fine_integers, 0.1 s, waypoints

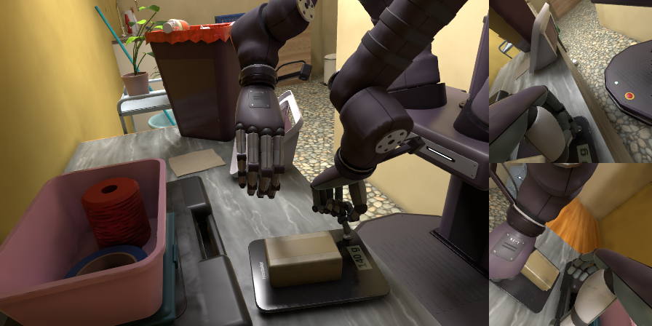R 602 157 176, 17 -3 -99, 15 99 0, 86, tips 16 -9 140, 21 92 141, 4 92 141, -12 92 136, -28 95 121. L 452 188 41, -2 17 -98, -10 98 18, 0, tips 22 -46 90, 16 -43 141, 7 -35 80, -8 -32 70, -22 -32 63. Camera 730 628 447, -18 -88 -45, -96 25 -10
60184,15686,17587,2290,29619,-182,8556,1552,-867,13999,2096,9210,14077,382,9169,14058,-1230,9234,13608,-2771,9543,12089,45172,18810,4106,1648,-31162,-2756,0,2160,-4645,8952,1551,-4268,14052,658,-3508,7997,-844,-3184,7008,-2203,-3185,6290

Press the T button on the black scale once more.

60188,15690,17576,2292,29621,-193,8532,1542,-855,14002,2094,9202,14080,381,9150,14055,-1227,9248,13608,-2762,9476,12076,45151,18783,3433,1630,-31121,-2683,0,2152,-4635,8946,1523,-4284,14053,655,-3507,7987,-847,-3184,6999,-2209,-3100,6359
